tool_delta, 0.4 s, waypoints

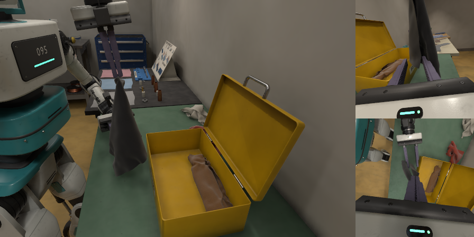R -164 154 564, 14 99 4, 94 -14 30, 2. L -146 383 575, 54 5 -84, -84 0 -55, 47. Base. Camera 511, 1 46 89, 100 -3 0

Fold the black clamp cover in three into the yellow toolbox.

R500500500500500500498 L500500500500500500453 B500500500
